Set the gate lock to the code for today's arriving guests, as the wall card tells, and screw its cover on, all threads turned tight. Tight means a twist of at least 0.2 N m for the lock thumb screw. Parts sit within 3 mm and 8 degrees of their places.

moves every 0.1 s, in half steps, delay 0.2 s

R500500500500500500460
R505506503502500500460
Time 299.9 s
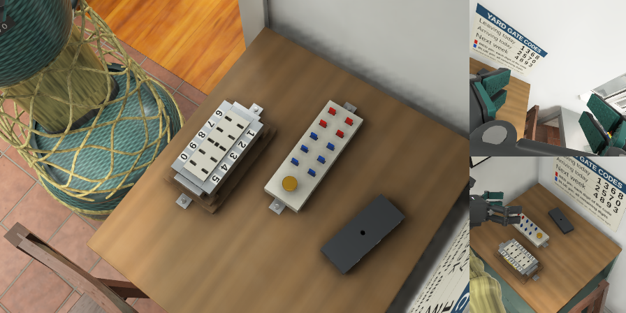C568 R448593329550538422434459438112e327545302

R512518507506498499460
R524540513510498500460
R538562520512498499460
R548578528512496499460
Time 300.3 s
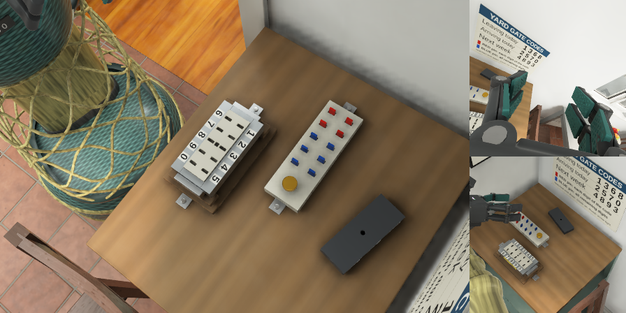C568 R450596330551540424434461436062e329545302

R552586531512496499465
R554590530512496499500
R554590530512496497500
R555590532514496497500e581542495
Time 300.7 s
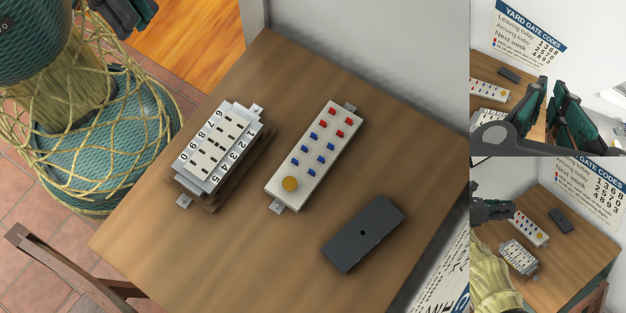C568 R461614336552547429435468431013e343550301

R555590532514496499500e581548493
R552590531514498499500
R552590531512496499500
R554590530512496499500
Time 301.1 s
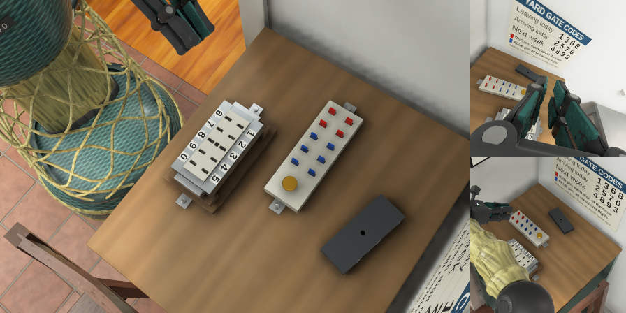C568 R473634343554553435436476427013e361559301

R554592528514496497500
R555592526514496497500
R555590522514496499500
R554592520514496499500
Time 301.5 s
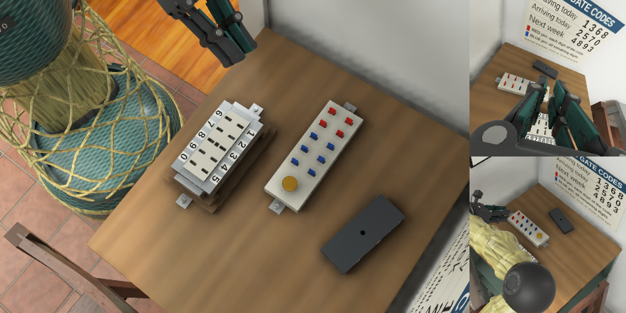C568 R485654349556558441437484424013e378570301

R554592518512496497500
R554590512512496497500
R553586506514496497500
R545576500514496497500
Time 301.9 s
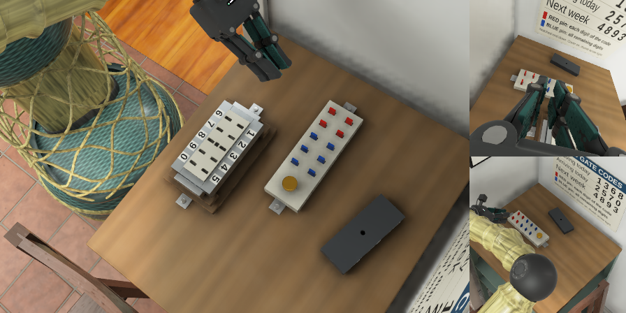C568 R497675354558563448439492422013e391584302

R535562492510496500500
R525542492506496499500
R515524492504498499500
R507512494
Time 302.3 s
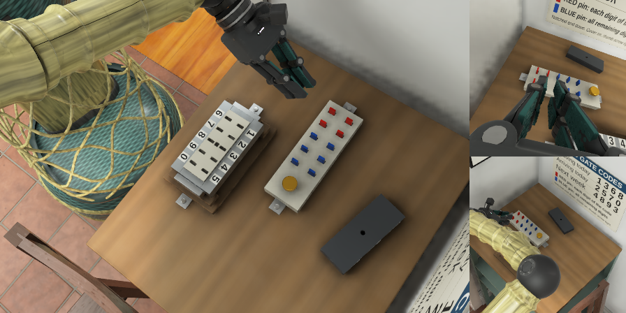C568 R506690353559567455440499420013e399598300

hold
hold
hold
hold
R514502489
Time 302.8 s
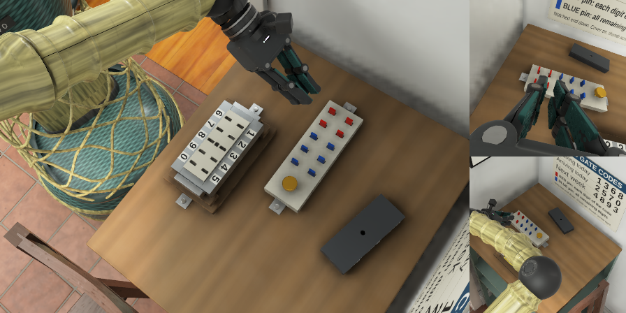C568 R508693353560567456441500420013e400601299

R529504477
R539510466
R541514464500500498500
R534522469
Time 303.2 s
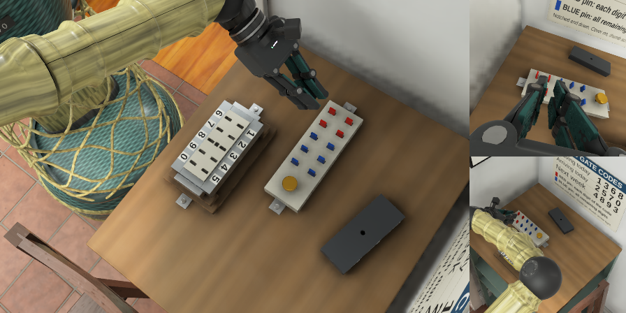C568 R512693349560567456441500420013e400603298

R522526480
R510526491
R502520500
R498512500
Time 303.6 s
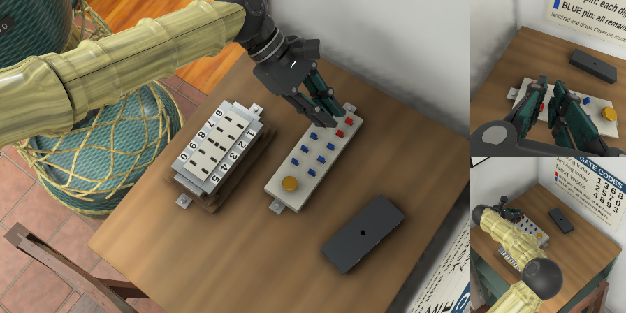C568 R518698343560567456440500420013e402607298

R500506500
R500504500
hold
hold
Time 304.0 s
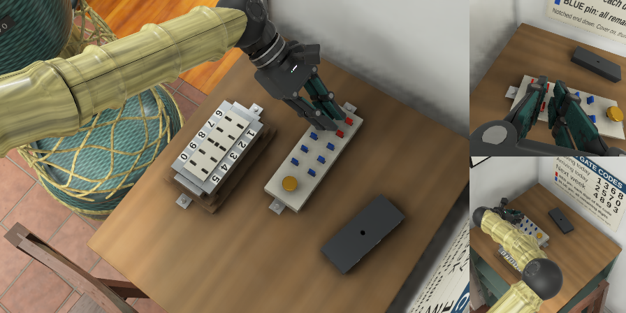C568 R519701343560567456441500420013e403610297

hold
R500498500500500500486
hold
hold
hold
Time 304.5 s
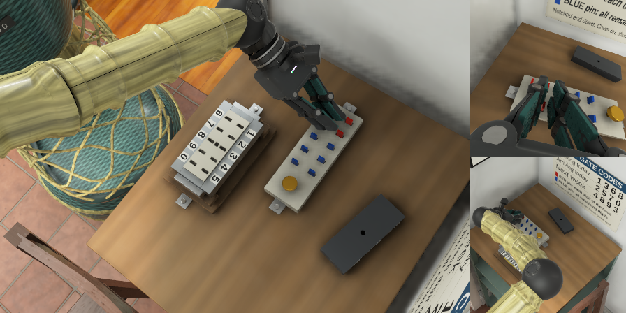C568 R518701343560567456441500420004e403610297

R500494500
R500484500
R500470500
R500456500
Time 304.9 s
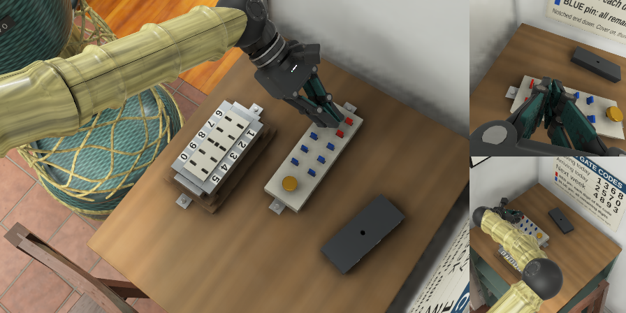C568 R519700343560567456441500420003e403609297

R489444498
R470436497
R446442490
R422460483
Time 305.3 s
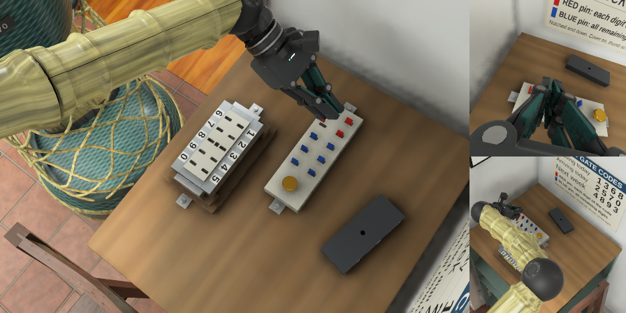C568 R517690343560566456441500420003e400604297

R407478481
R403492480
R405500481500502502500
R410506482
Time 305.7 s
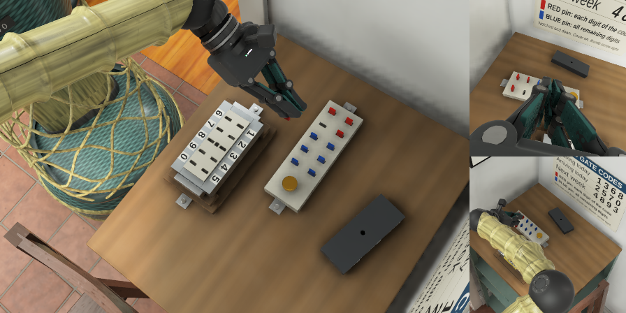C568 R499682340561566456441501419003e388595290

R424510483
R441518487
R461522493
R481520496
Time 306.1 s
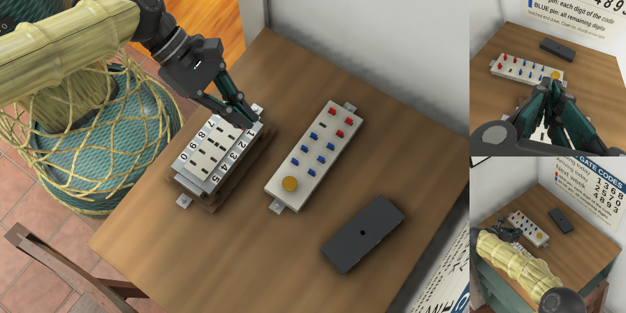C568 R481683336560566456441501420003e376592282

R494514499
hold
hold
hold
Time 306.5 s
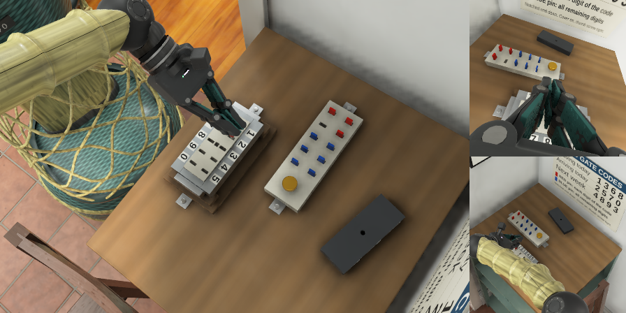C568 R477687335560567456440500420003e374593279

R500504500
R500510500
R500514500
R500516500
R500520502
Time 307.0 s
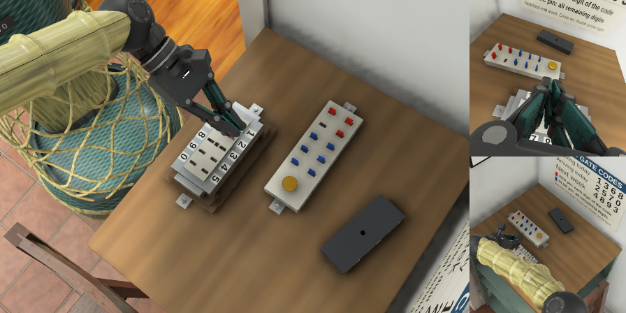C568 R477688335560567456440500420003e374594279

R500522502
R500520500
R500514500
R500506500
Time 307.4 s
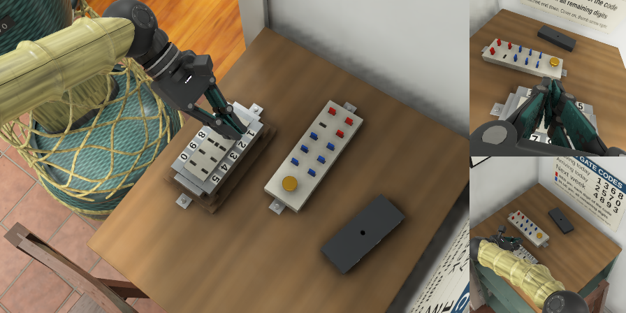C568 R477692335560567456440500420003e376596279

hold
hold
R500500500500500500510
R500500500500500500508
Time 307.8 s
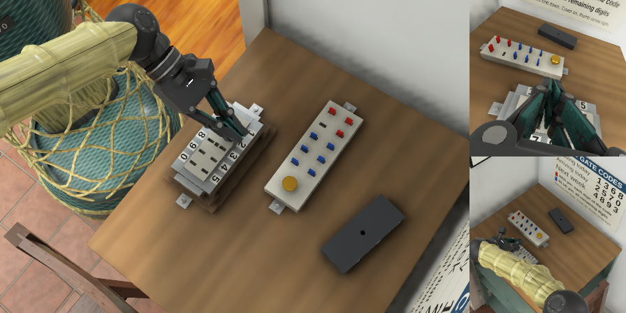C568 R477694335560567456440500420003e377598279

hold
hold
R500498500
R500488500
R502478501
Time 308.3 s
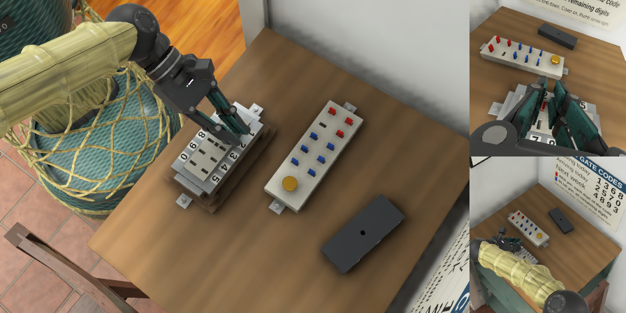C568 R477694335560567456440500420014e377598279

R523474509
R547478516
R571486522
R586492527
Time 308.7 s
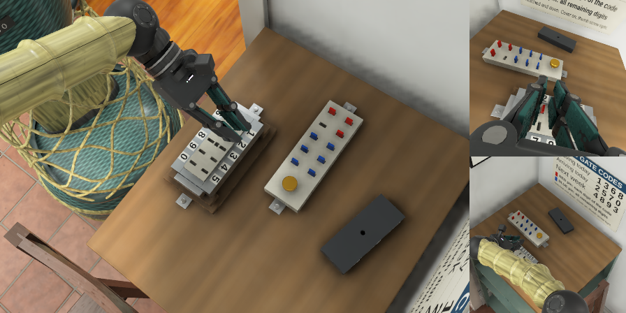C568 R479690336560567456440501420014e377596280

R593496529
R596498531
R594504531e561520549
R591512530e559524550
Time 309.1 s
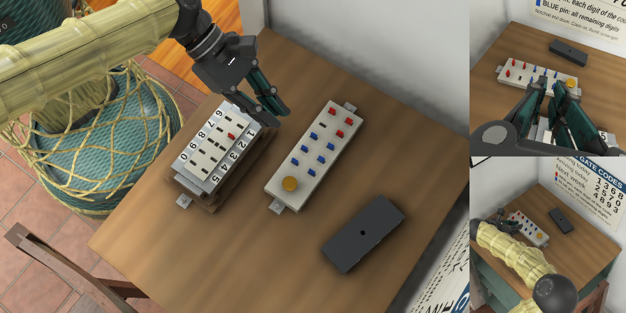C568 R497688341559567456440500420014e388598288

R580522526
R565532522
R542540513
R520540506
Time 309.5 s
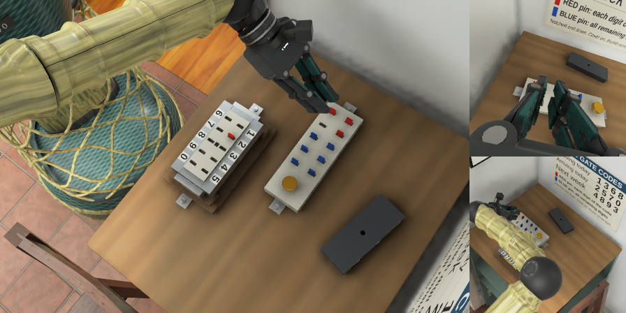C568 R517691347559567455440500420014e401603299

R507532503
R500522502
R498514500
R500508500
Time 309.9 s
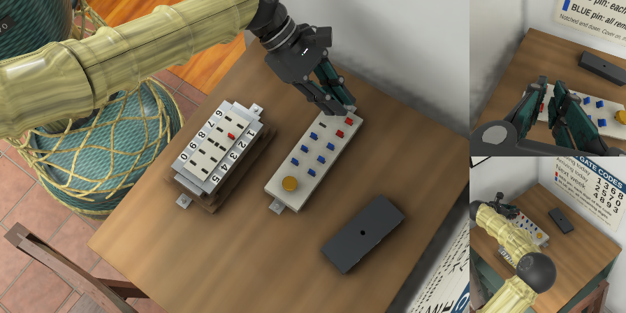C568 R523699349559567456440500420014e407610303

hold
R500500502502500500500
hold
hold
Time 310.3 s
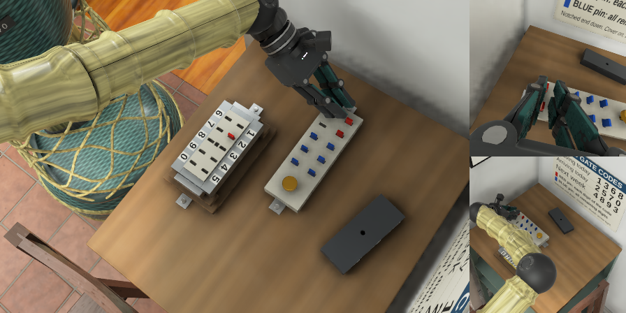C568 R523701349560567456440500420014e407611302

R500500500500500500486
hold
hold
hold
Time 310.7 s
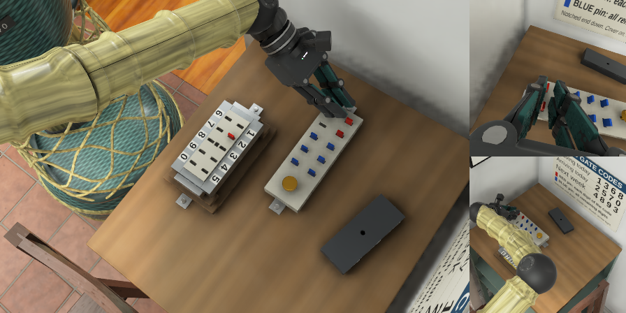C568 R523701349560567456440501420013e407611302

R498498500
R498490500
R500478500
R500462500
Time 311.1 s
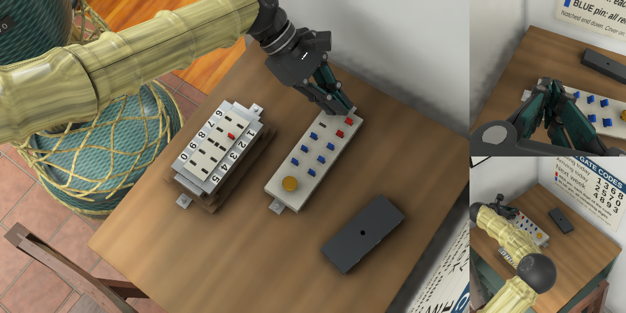C568 R523701349560567456440501420003e407611302

R498448499
R481438490
R463436482
R439450469
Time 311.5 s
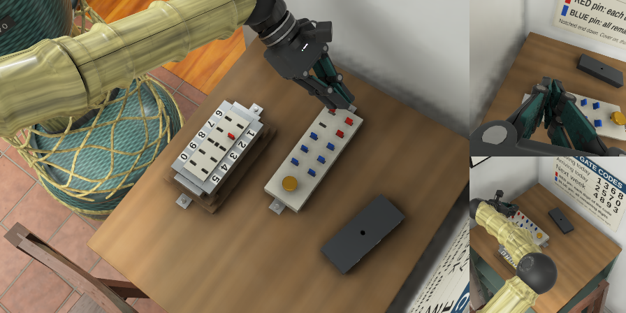C568 R523693349560567456440501420003e405607302

R422470459
R415486452
R410496451
R409500454
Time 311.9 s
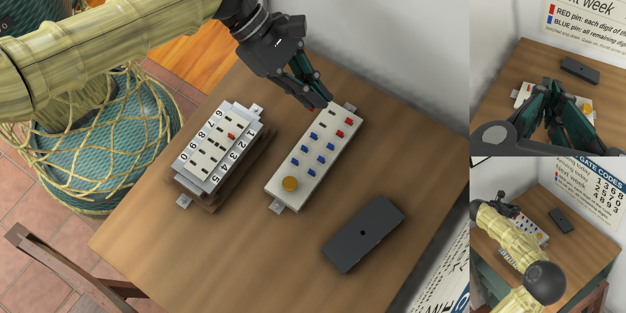C568 R510682343560567456440501420003e394598293

R409500454
R411502453
R411502453
R415504454
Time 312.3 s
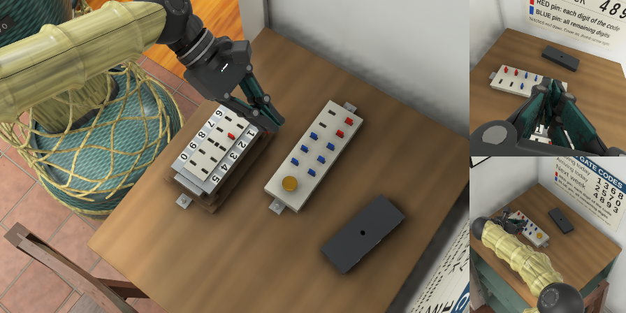C568 R491681333561567456441501420003e377594281

R422508459
R439514467
R456520478
R474522488
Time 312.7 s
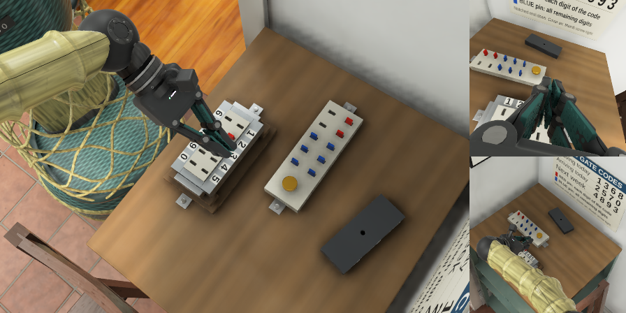C568 R472682323561567456441501420003e360592272

R491518496
R498510499
R500502500
hold
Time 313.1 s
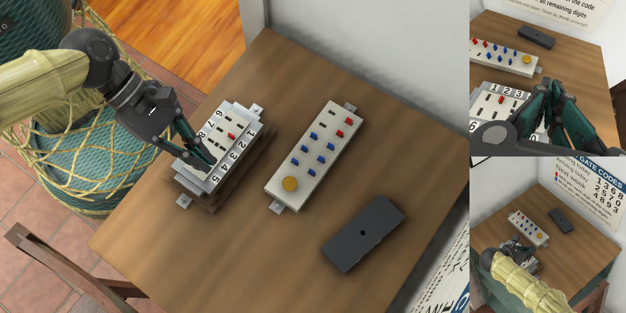C568 R466686320560567456440501420003e356594268

hold
R502504501
R502510501
R500514500
R500516500
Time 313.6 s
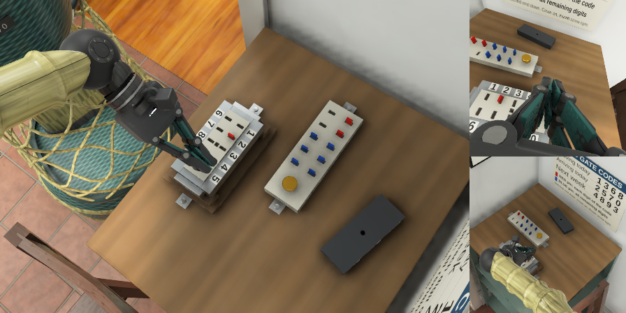C568 R466687320560567456440501420003e356594268

R500520500
R500522500
R500520500
R500514500
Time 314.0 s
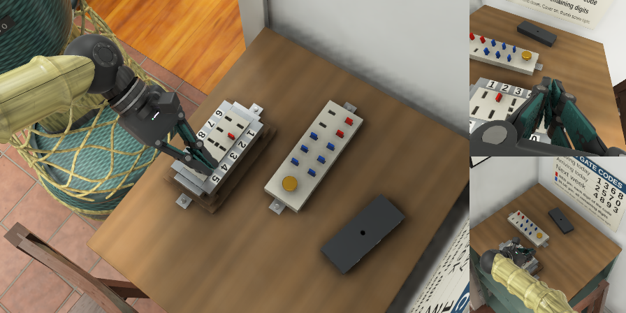C568 R466691320560567456440501420003e357597268

hold
hold
hold
R500500502500500500510
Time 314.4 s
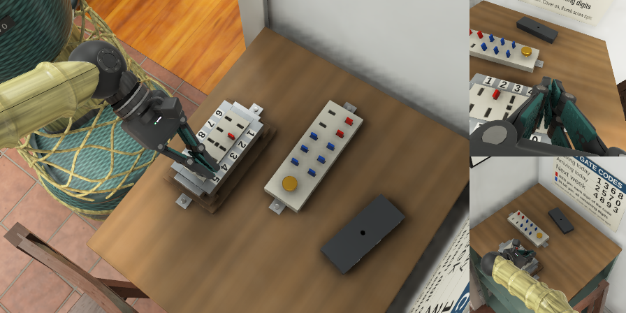C568 R466694320560567456440501420003e359599267

R500500502500500500508
R500500500
hold
R500494500
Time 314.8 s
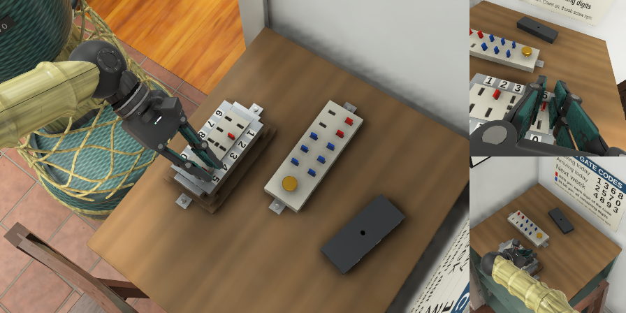C568 R466694320560567456440501420014e359599267

R500482502
R514476505
R536476512
R564482520
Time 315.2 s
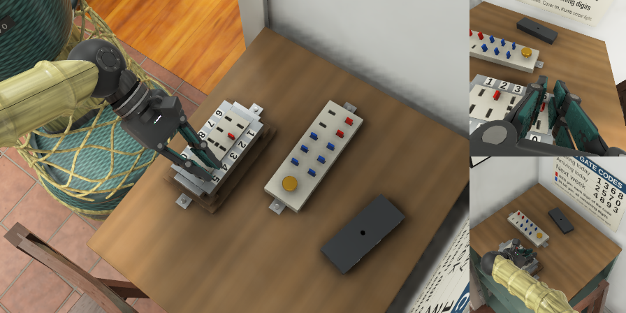C568 R466692320560567456440501420014e358598268

R586488527
R598494530
R600498532
R600498532
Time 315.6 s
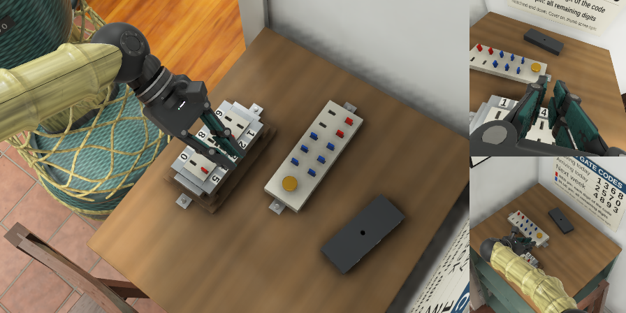C568 R479688323560567456440501420014e367596273

R600500532
R600502532
R600506532e571520555
R591516530
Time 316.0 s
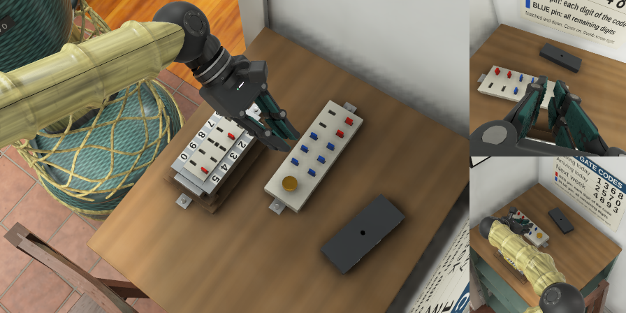C568 R501688330559568456440501420014e384600283

R580530526
R559540517
R533544509
R513538503
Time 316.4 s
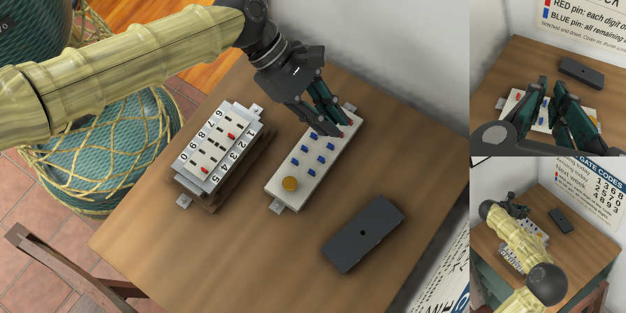C568 R521692337559568456440501420014e399606295

R502528501
R500518500
R500510500
R500504500
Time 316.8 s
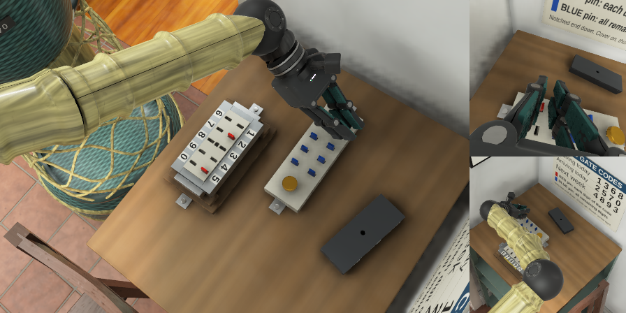C568 R526700338560567456440501420014e404612297

R498502500498500500500
hold
R500500500
hold
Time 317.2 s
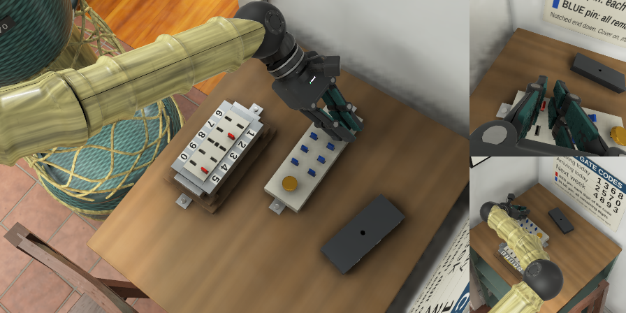C568 R526701338560567456440501420014e404613297

R500500500500500500486
hold
hold
hold
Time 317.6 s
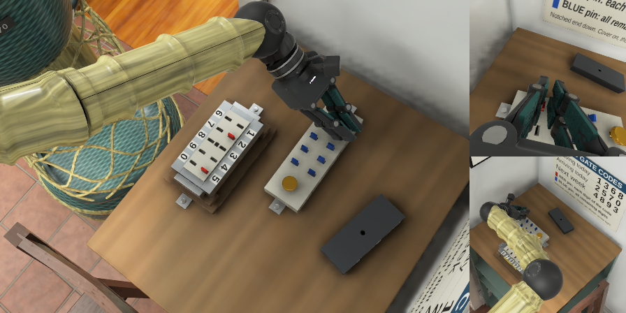C568 R526701338560567456440500420004e404613297

R500492500
R500482500
R500470500
R500456500
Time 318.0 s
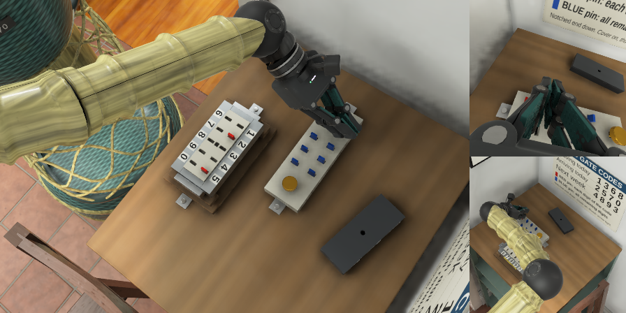C568 R526700338560567456440500420003e404613297

R488444501
R470436503
R445442503
R420460500
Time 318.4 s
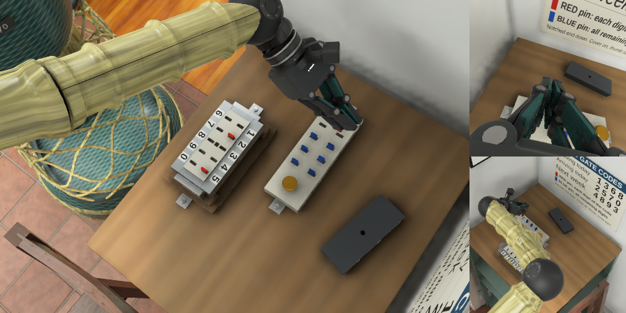C568 R524690338560567456440500420003e401607297

R404480502
R398492504
R398500504
R400502503
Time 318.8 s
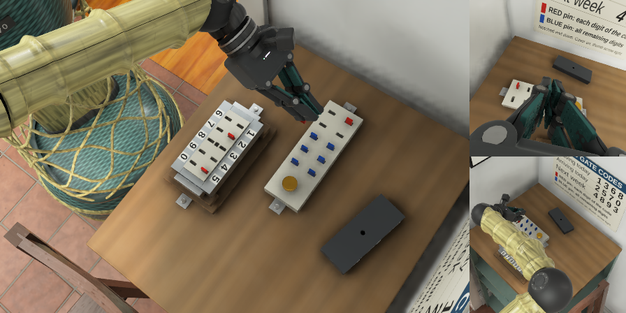C568 R506682339560566456441501420003e390598291

R402504503
R406506502
R420510502
R439516502
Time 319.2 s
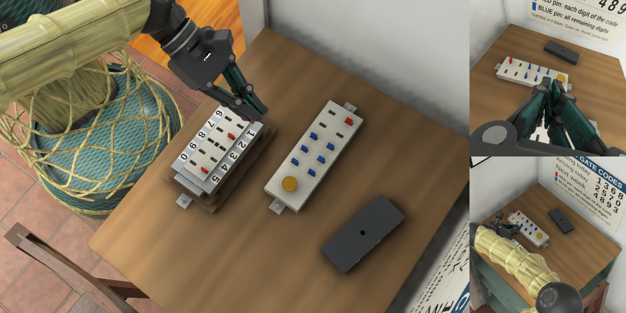C568 R484682339561566456441501420003e379593284

R461522501
R482522500
R492516502
R498506500502500500500
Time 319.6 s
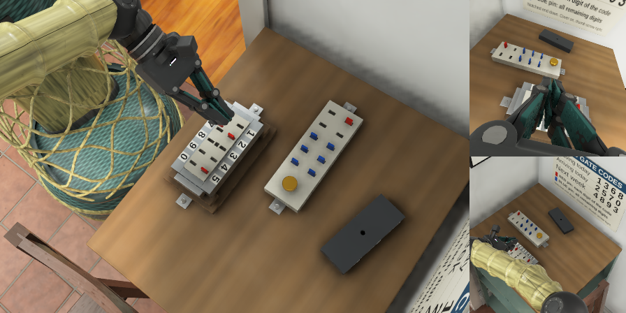C568 R472686339560567456440500420003e373592280

hold
hold
hold
R500504502
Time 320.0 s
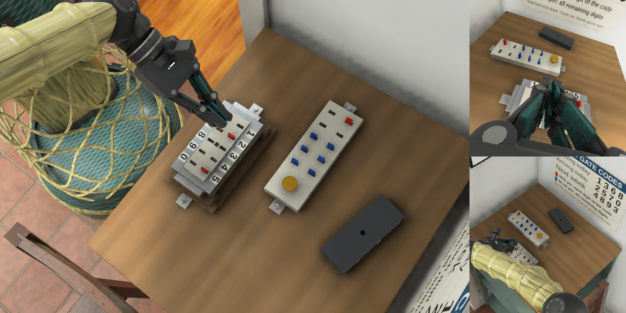C568 R471687339560567456440501420003e373593279

R500508502
R502512500
R502516500
R500520500
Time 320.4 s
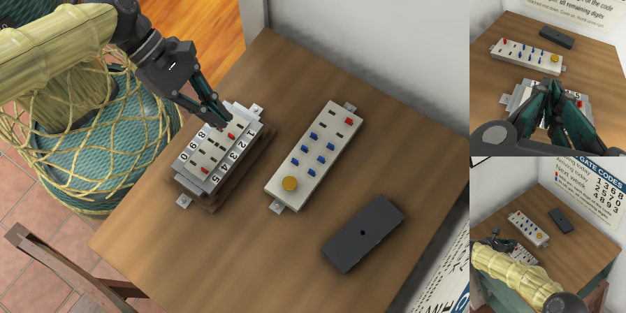C568 R472688340560567456440501420003e374594279

R498524500
R500522500
R500514500
hold
